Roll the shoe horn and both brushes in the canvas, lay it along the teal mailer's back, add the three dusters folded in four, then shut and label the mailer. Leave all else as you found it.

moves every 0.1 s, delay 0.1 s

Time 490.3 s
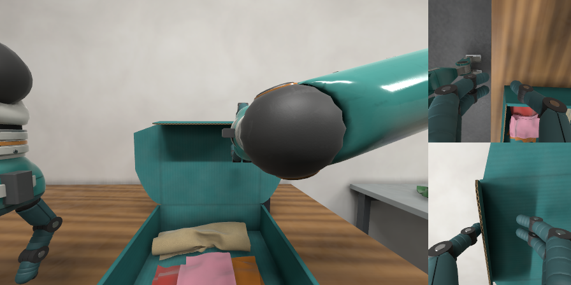C504 R517503336502503600501600497051t500465646i512534646m488534646e586479283 L441543285500600500500500600032t500526645i512476647m488476646e374481253 E500504

R500493501
R500491501t500502499
R500490501t500501499
R500490501t500500499
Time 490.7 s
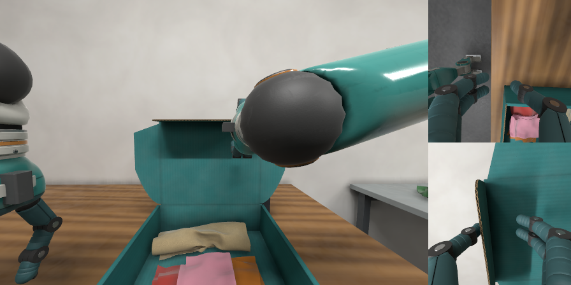C504 R517500337502503600501600497050t500467645i512534646m488534646e587477283 L441543285500600500500500600032t500526645i512476647m488476646e374481253 E500504

R500490501
R500490501t500499500
R500492501
R500495500t500499501
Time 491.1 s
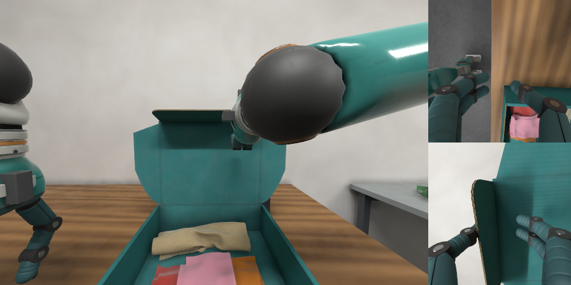C504 R517495337502503600501600497051t500466645i512534646m488534646e587474282 L441543285500600500500500600032t500526645i512476647m488476646e374481253 E500504

R500497500t500498500 L500500500
Rt500499500
Rt500499500
hold
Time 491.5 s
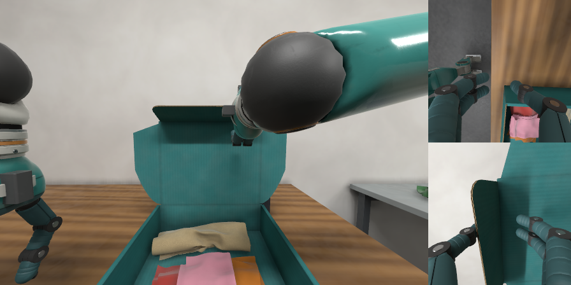C504 R517494337502503600501600497052t500464645i512534646m488534646e587474282 L441543285500600500500500600032t500526645i512476647m488476646e374481253 E500504

hold
R500500496t500508500i500495500m500495500 L500499501501503500500
R500500492t500510500 L499497502502506499500
R501499487t500506500 L499495503502509499500
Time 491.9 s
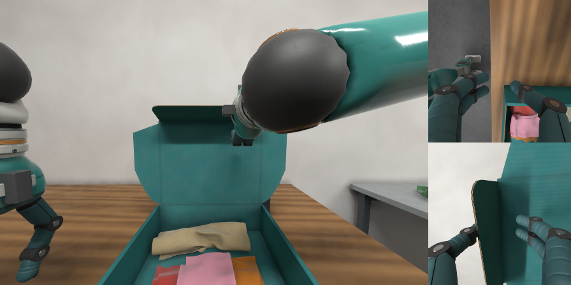C504 R517494335501503600501600497045t500469645i512531646m488531646e587474282 L441543286500600502505498600032t500526645i512476647m488476646e374480252 E500504

R501499483t500496500i500496500m500496500 L498495504503511499500
R501498482t500494500i500496500m500496500 L497493506504514498500
R501498482i500496500m500496500 L497492506505516498500
R502499486499499502500t500505500i500499500m500499500 L498492506505517499500
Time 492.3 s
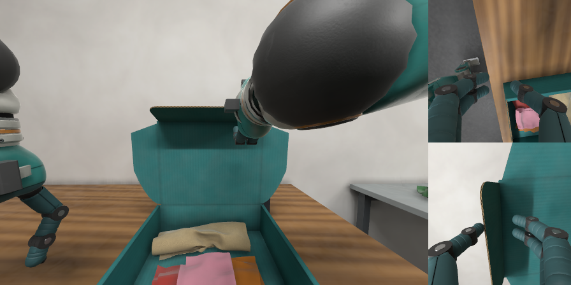C504 R517493328501503600501600497044t500466645i512527646m488527646e587474282 L440540288503600507525492596032t500526645i512476647m488476646e372478249 E500504

R503500491498498504500t500514498i500495499m500495499e507497497 L498492507506516500500
R505500495497497507500t500505500i500498500m500498500 L498492508508515501500
R507500497495496508500t500501500i500500501m500500501 L497492508508515501500
R509502497494495509500t500506499i500493499m500493499 L497493508508516502500
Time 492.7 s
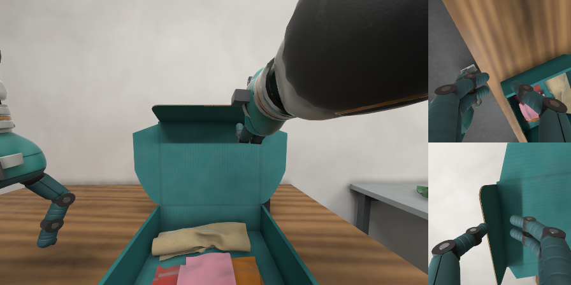C504 R519493325497507600493600493032t500475645i512524646m488524646e590473281 L439537291505599516545484588032t500526645i512476647m488476646e371476247 E500504

R510501497495495509500t500499500i500501500m500501500 L497492508509515502500
R511502498495495509500t500507499i500495499m500495499 L496492508509515502500
R512502498495495508500t500498501i500503501m500503501 L496493508508515502500
R514502498495495508500 L497493509508515502500
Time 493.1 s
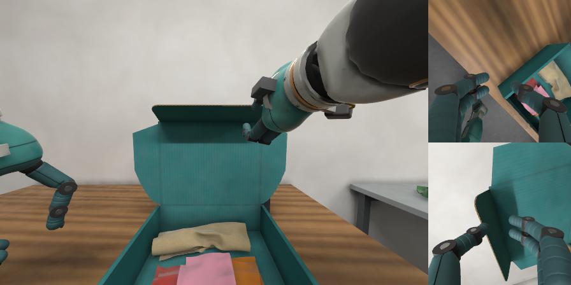C504 R523494323489514598480597484028t500477644i512522646m488522646e601473276 L438533295507596527565475572032t500526645i512476647m488476646e369474243 E500504

R514502499495495509500 L497492509509515502500
R515503499495494509500 L496492509509515502500
R516503499495494509500 L496493509509515502500
R516503499495495509500 L497493510509515502500
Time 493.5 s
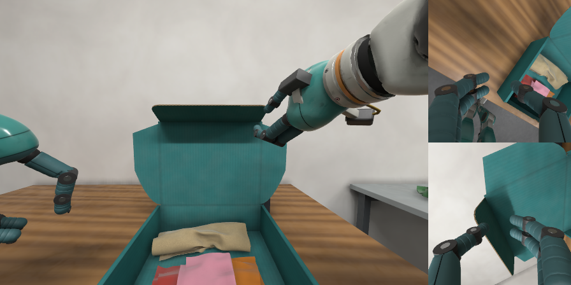C504 R530496323477520595468591473032t500475645i512524647m488524647e617472263 L436529300512591539582469548032t500526645i512476647m488476646e367471237 E500504

R516503500495495509500e525505472 L497493510508515501500
R515503500495495509500e524505471 L497492511508515501500
R516503500495495508500 L497492511509516502500
R515502500495495508500 L497492511509515502500
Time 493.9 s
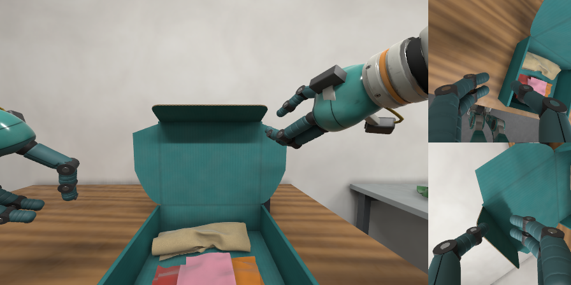C504 R536497322467523592458583464032t500475645i512524647m488524647e627472251 L435525305520586547591467523032t500526645i512476647m488476646e365468232 E500504

R515504501495495509500 L497494511509514502500
R514504502495494510500 L498492512511514501500
R515503503494494510500 L498492512513512501500
R517503503494494510500 L497492513514511501500
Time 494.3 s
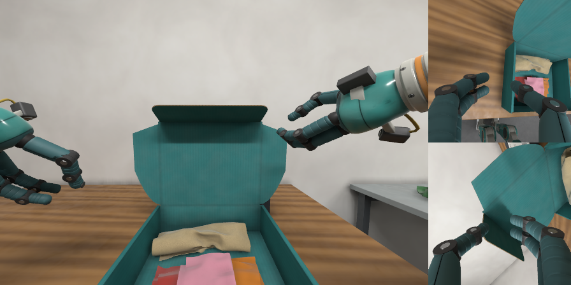C504 R543499323457525586450573454032t500475645i512524647m488524647e633470239 L434522310528578555595467498032t500526645i512476647m488476646e364466228 E500504

R517503504494494511500 L497492513514511500500
R517504505494494510500 L498492513513511500500
R518504506495494510500 L498492514513511501500
R519504507494494511500 L498491515514512501500
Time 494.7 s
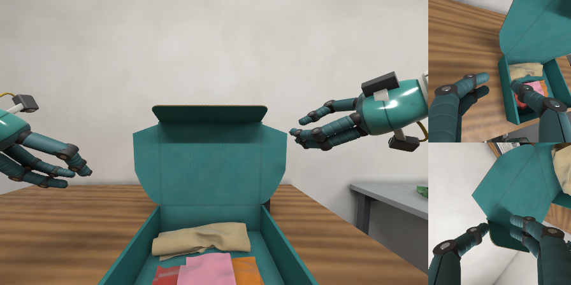C504 R550500325445525580444560443032t500475645i512524647m488524647e636468230 L434518317538566565593471476032t500526645i512476647m488476646e363465224 E500504

R519504507494494511500 L498492515514512500500
R517504508494494510500 L498492515513511500500
R516505509494494510500 L498493515513511500500
R514503509495494509500 L498493516513511500500
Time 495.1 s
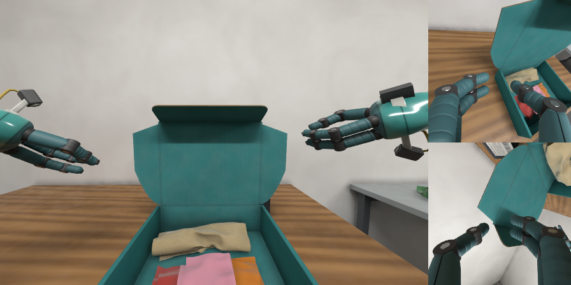C504 R558502328434522572441544433032t500475645i512524647m488524647e638473226 L433514323550553569586479454032t500526645i512476647m488476646e363466223 E500504

R512503509495495509500 L498494515512510501500
R510503509496495509500 L499495515511509501500
R509504509495495509500 L499495515511509501500
R507503509495495509500 L499495516512510501500
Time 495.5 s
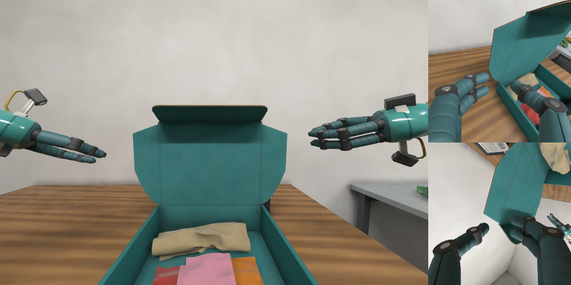C504 R563504331426518565441531425032t500475645i512524647m488524647e638478228 L433511330559541569579489440032t500526645i512476647m488476646e363472226 E500504

R505503511495495509500 L499495518513511501500
R503503512495495509500 L499495519513511499500
R501503515494495510500 L499496521511512495500
R500503517494495510500 L500497522508512491500
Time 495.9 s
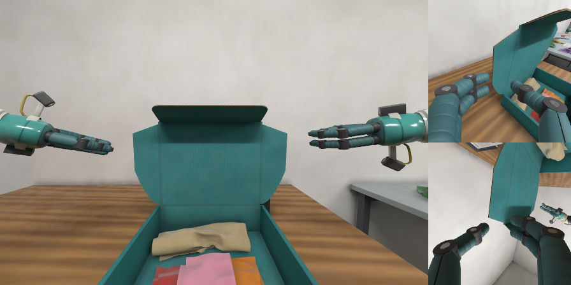C504 R564505337419512558444516419032t500475645i512524647m488524647e636484234 L432509339571528564567499426032t500526645i512476647m488476646e364494231 E500504

R499503521495495509500 L502498524507512489500
R499503523495495508500 L504497525507512489500
R498503522495495508500 L505498523507511491500
R497502519496496507500 L505499520505509492500
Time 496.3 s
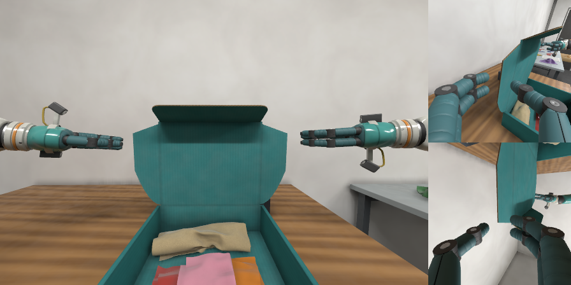C504 R564506346414505550450502414032t500475645i512524647m488524647e630490245 L434507349585509552552497415032t500526645i512476647m488476646e376511244 E500504

R498501514498498505500 L504499515504506494500
R499500509499499503500 L503499509503504496500
R499501504 L501500504
hold
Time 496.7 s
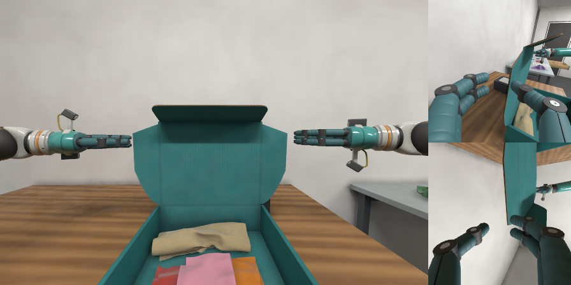C504 R563506350412502548452497412032t500475645i512524647m488524647e626493250 L435507353589501546546498411032t500526645i512476647m488476646e383514252 E500504

hold
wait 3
L499500500
hold
hold
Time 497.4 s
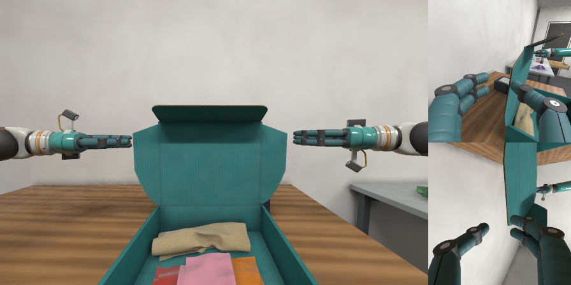C504 R563506350412502548452498412032t500475645i512524647m488524647e627493250 L435507353589501546546498411032t500526645i512476647m488476646e383514252 E500504

R497500500 L502500499
R492501499501499500500 L505500497501499500500
R487501498502499500500 L509500495
R484501498502499500500 L511500494502499500500e501510495
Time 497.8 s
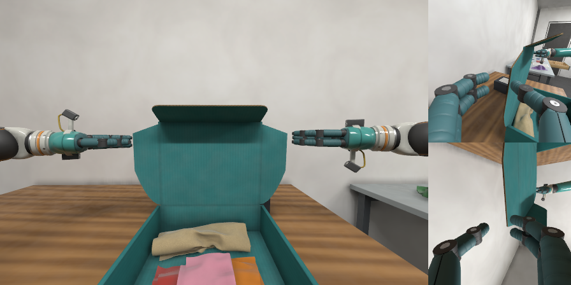C504 R560506350412501548452498412032t500475645i512524647m488524647e626494250 L437507352588501547547498412032t500526645i512476647m488476646e382515250 E500504

R483501499502499500500 L512500496
R482501499 L514501498502500500500
R483499500501500500500 L516500499
R483499500 L517500500
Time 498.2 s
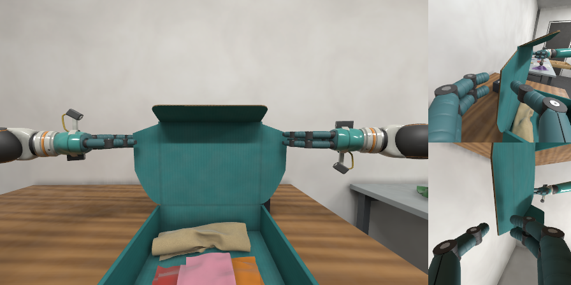C504 R553507349412500547453501412032t500475645i512524647m488524647e625496252 L442507351588500547547501412032t500526645i512476647m488476646e384518250 E500504

R486500500 L514500500
R490500500 L511500500
R495500500 L506500500
hold
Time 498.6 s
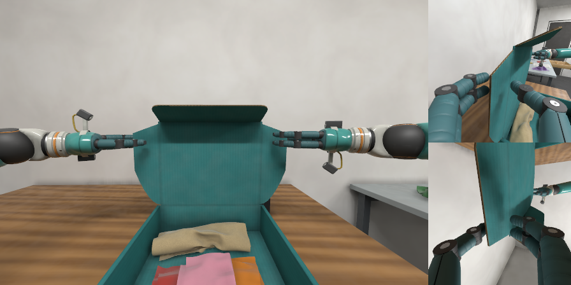C504 R547506350412500547453501412032t500475645i512524647m488524647e624496253 L448507351588500547547501412032t500526645i512476647m488476646e385519250 E500504

hold
Rt500504500i500495500m500495500 Lt500497500i500504500m500504500
Rt500511500i500488500m500489500 Lt500489500i500512500m500511500
Rt500506499i500495499m500495499 Li500511500m500511500
Rt500502500i500497500m500497500 Lt500497499i500503499m500502499
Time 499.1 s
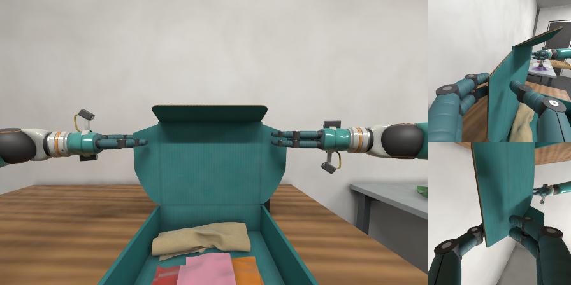C504 R547506350412500547453501412021t500481645i512518647m488518647e624496253 L448507351588500547547501412021t500520645i512482647m488481647e385519250 E500504

Rt500503500i500498500m500498500 Lt500490496i500508497m500509497
Rt500510497i500492498m500492498 Lt500498500i500502500m500502500
Rt500502500i500497500m500497500 Lt500490497i500509498m500509498
Rt500504499i500496499m500496499 Lt500485494i500513496m500512496
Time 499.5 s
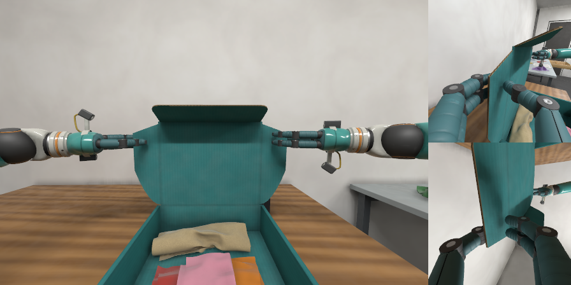C504 R547506350412500547453501412014t500484645i512515647m488515647e624496253 L448507351588500547547501412007t500512643i512488645m488488645e385519250 E500504

Rt500509496i500492497m500492497 Lt500502502i500499501m500499501
Rt500519491i500485494m500485494 Lt500502501i500499500m500499500
Rt500516493i500487495m500487495 Lt500499500i500501500m500501500
Rt500508497i500493498m500493498 Lt500499499i500501499m500501499
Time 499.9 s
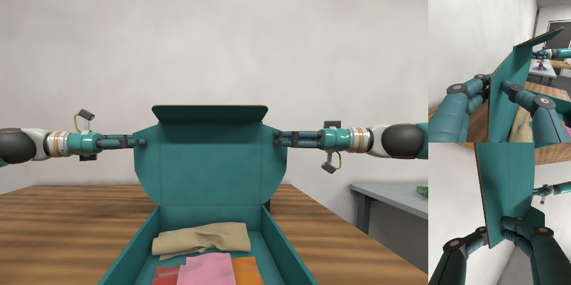C504 R547506350412500547453501412001t500491643i512509645m488509645e624496253 L448507351588500547547501412004t500511644i512490645m488490645e385519250 E500504

Rt500504499i500496499m500496499 Lt500499500i500502500m500502500
Rt500503499i500497499m500497499 Li500501500m500501500
Rt500502500i500499500m500498500
Rt500501500i500501500m500499500
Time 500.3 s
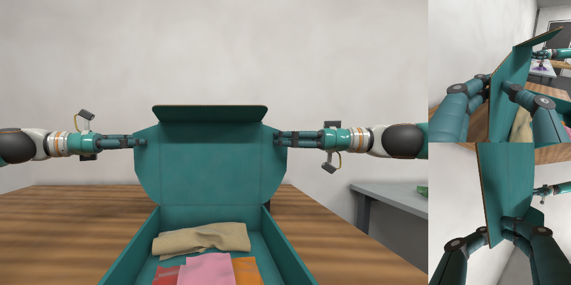C504 R547506350412500547453501412002t500490644i512509645m488509645e624496253 L448507351588500547547501412003t500510644i512491646m488490646e385519250 E500504

R500500499500501501500t500499501i500502501m500501501 L500500499500499500500t500501500i500500501m500500501
R499500498500503501500t500498500m500502500 L500500498500497500500t500502501
R499500497500506500500t500498500 L501500497500494500500i500499500
R499500496500508500500t500500501m500501500 L501501496500491500500i500498500m500499500
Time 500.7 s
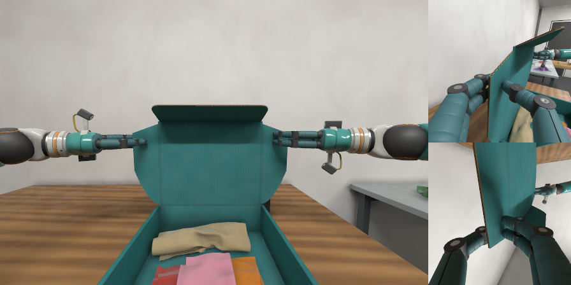C504 R547506349414499551449501414006t500488645i512511646m488511646e625497251 L448507350586500551551501414005t500512644i512490646m488490647e383519248 E500504

R499500496500511500500 L501501495500489500500t500502501i500497500m500498500
R499500495500513500500t500503500i500498500m500498500 L501501495500488500500
R499500495500511501500t500502499i500499500 L501500495500489500500
Rm500499500
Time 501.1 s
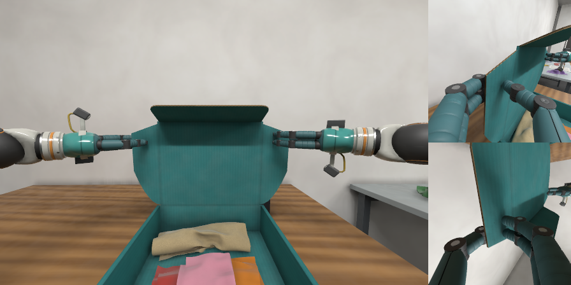C504 R547506347424499564436500424007t500487646i512511646m488512646e628500245 L449507348576500565565501424009t500513645i512488646m488487647e378518241 E500504

Rt500501499
R500500501
R500500500i500499500 L500500500500499500500
R500500499500503500500i500500501 L500500499500498500500
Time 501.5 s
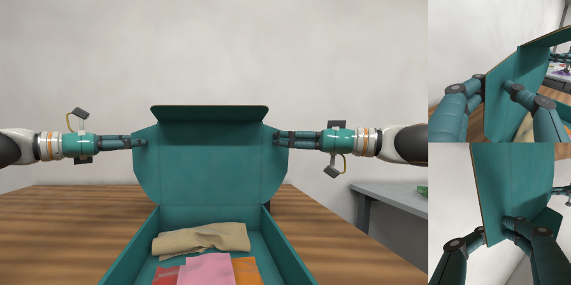C504 R547506347424499565435500424008t500487645i512511646m488512646e628501245 L448507348575500566566501425009t500513645i512487647m488487647e378518241 E500504

R500500499500505500500 L500500499500496500500
R500501498500507500500t500501500 L501500499500493500500
R499501498501510500500 L502501498501491500500
R499501497501512500500i500500499m500499500 L503500497501489500500m500501499
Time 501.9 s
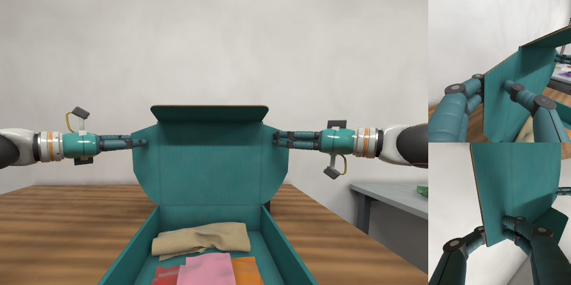C504 R547506347430499571429501430009t500486646i512512647m488512646e628503244 L449507348569499572572501431009t500513645i512487647m488487647e376516240 E500504

R498501496500513500500 L504500495500488500500
R498501496500514500500 L504499494500488499500
R497501495500514500500 L502500494500487499500
R497501494499514501500 L502500495500486500500i500501500
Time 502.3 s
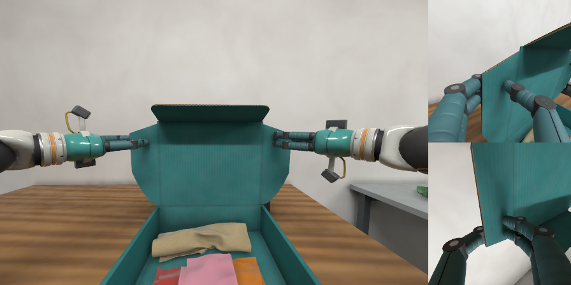C504 R546507345446498584416502446011t500484647i512512646m488512646e626514240 L450507346553498585585501447010t500514645i512486647m488486646e370494242 E500504

R497501494499514501500m500499500 L503500495500486500500m500503499
R496501495500514500500 L504500495500486500500i500502500
R496501496500514500500 L504501496500486500500
R495501495500514501500i500499500 L505500496500487500500
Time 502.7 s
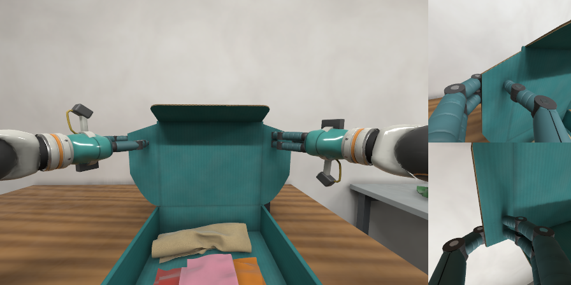C504 R545507343464498593407501464011t500484647i512512646m488513646e620523241 L450507344534498594594500466011t500514645i512486647m488486646e372491247 E500504

R495501495500514501500 L506500496500487500500i500503499m500504500e511503517
R495501496500514500500 L507500496500486500500e514501521
R495502496499514500500 L507500497500486500500i500504498e517501523
R494502496499514501500 L508500497500487500500m500505499e519502524
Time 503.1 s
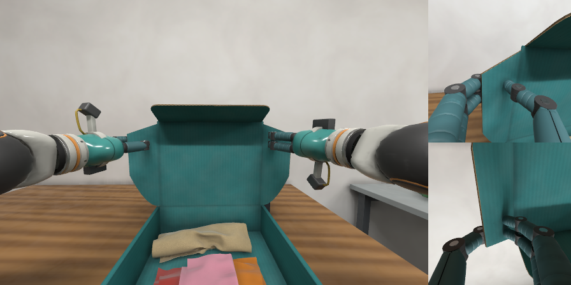C504 R543506341482498598402501482011t500484647i512512646m488513646e613530243 L452507342518498598598500482011t500514645i512486647m488486647e375492252 E500504

R493501497500514501500 L508500497500487500500e521502525
R493501497500512500500 L508499497499488500500m500505498e522500524
R494501497500510500500 L508499498500490499500i500503499m500505498e521498521
R495501498500507500500 L507499499500493499500t500499500m500505498e517498516
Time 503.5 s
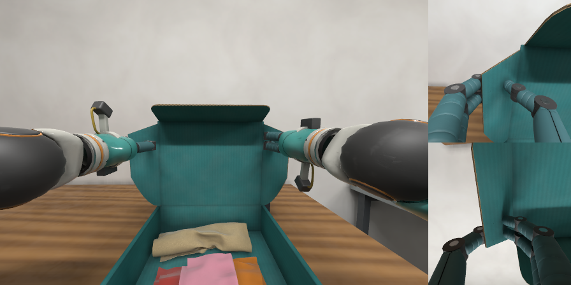C504 R541507339502498600400500502011t500484646i512512646m488512646e599538248 L454507341498498600600500502010t500514645i512487646m488487647e385491264 E500504

R496501499500505500500 L506499499500495500500e512499512
Li500503500
hold
Lt500499500
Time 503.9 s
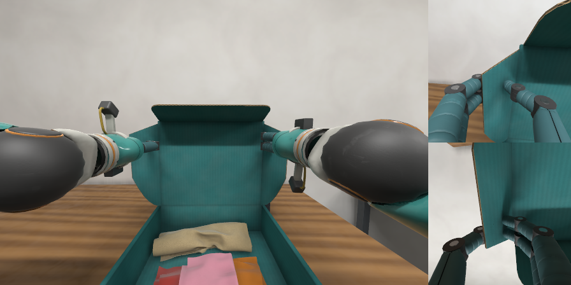C504 R541507339507498600400500507010t500485646i512512646m488512646e595540249 L454507340493498600600501507009t500514646i512488647m488488647e388490267 E500504

hold
R498500500
R496500499499499500500 L506498499500501499500e504497503
R494500497499498500500 L510498497500502499500e505494505
R492501495499497500500t500502499i500501500m500501500 L512498496499503499500e506494506
R491502495499496500500 L513499495499503499500e505494505
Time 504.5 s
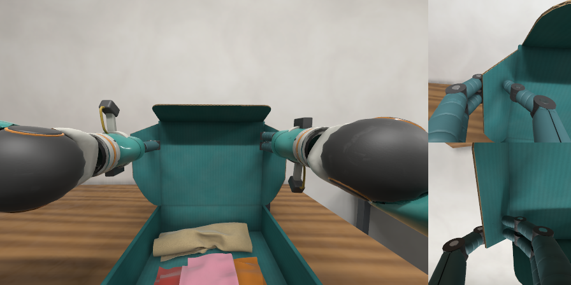C504 R539507338506499600400500506010t500485646i512511646m488512646e595540249 L456507339494499600600500506008t500513646i512488647m488488647e389488268 E500504

R491501496499495500500 L512498496500505499500i500502499e503493503
R492500496500495501500t500504498 L511498497500506499500e501491501
R493500497500494500500t500506498 L509500497500506499500e500492501
R493500498500494500500 L509499498500506499500t500501500e499492500
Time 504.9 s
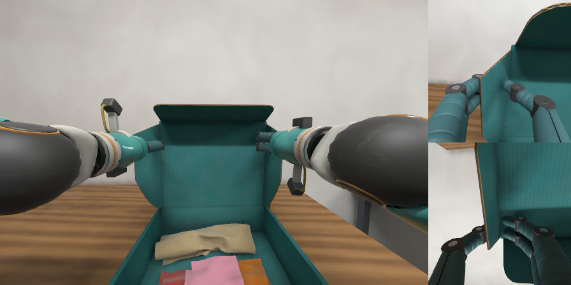C504 R537507336500500600400500500013t500482647i512512646m488513646e596540248 L459507338499500600600500501010t500513646i512487647m488486647e389486268 E500504

R494500499500494500500t500507498 L509499499500506500500m500506498
R494499499500494500500t500507497 L508499499500506499500
R494499499500494500500t500508497 L507499499500506499500i500504499
R495499499500494500500 L507499499500506499500m500507498
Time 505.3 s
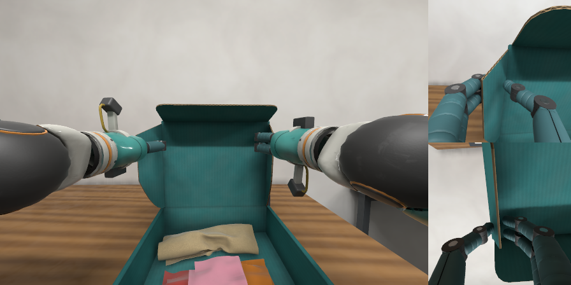C504 R534507335492500600400500492011t500484646i512512646m488513646e599538247 L462507337507500600600500493010t500514646i512487647m488486647e388483267 E500504

R496499500501495500500 L507499500501506499500
R496500500t500508497 L506499500
R497500500500498500500 L504499500500502500500i500504498m500507497
L504499500500502500500
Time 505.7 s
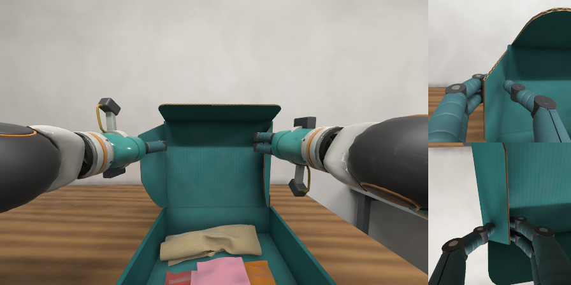C504 R533507335487500599401500487010t500486645i512512646m488513646e601537247 L463507336512500599599500488010t500514646i512487647m488487647e387482266 E500504

hold
Rt500506498
Li500502499
Rt500505499 L504499500
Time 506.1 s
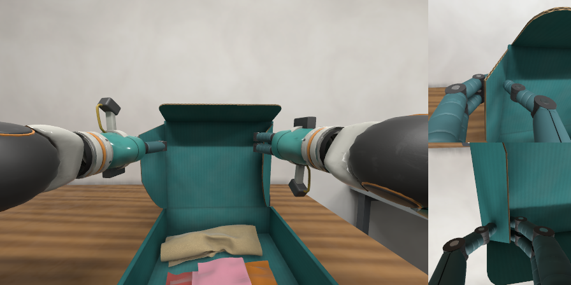C504 R533507335487500599401500487008t500488645i512512646m488513646e601537247 L463507336513500599599500487009t500514646i512488646m488488646e386482266 E500504

L505499499
Rt500504499 L507499498i500502500m500505499
L508500497
L509500497i500502500
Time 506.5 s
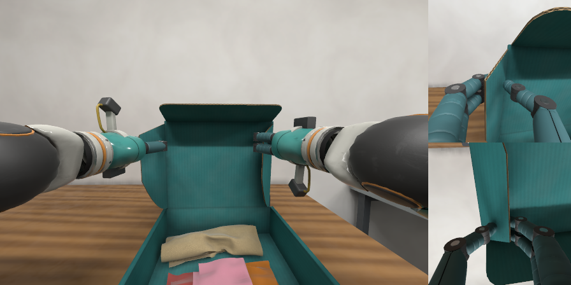C504 R533507335487500599401500487008t500487645i512512646m488513646e601537247 L464507336513500599599500487009t500514646i512488646m488488646e387483267 E500504

Rt500504498 L509500496
L510500496
Rt500503499 L511500496m500506498
L511500497
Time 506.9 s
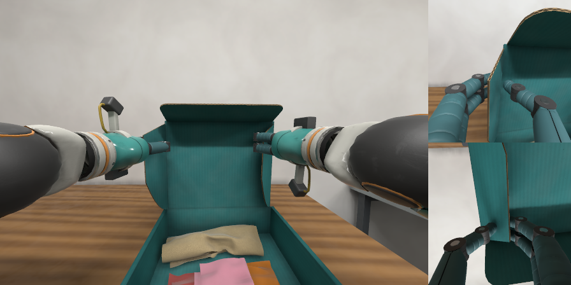C504 R533507335487500599401500487008t500487645i512513646m488513646e601537247 L466508334513500599599500487010t500514646i512487647m488487647e389484268 E500504

L511500498
Rt500503499 L511499498
L511499499e509498507
L512500499e510495508
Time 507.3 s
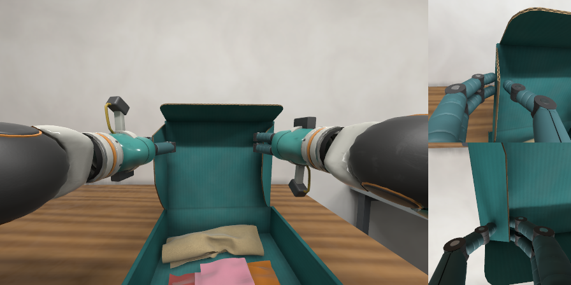C504 R533507335487500599401500487009t500487646i512513646m488513646e601537247 L469508333513500599599500487010t500514646i512487647m488487647e391484270 E500504

L512500500e510495508
L511499500i500504498e509497507
L510499501m500506497e507500506
R498499500 L509500501e506501504
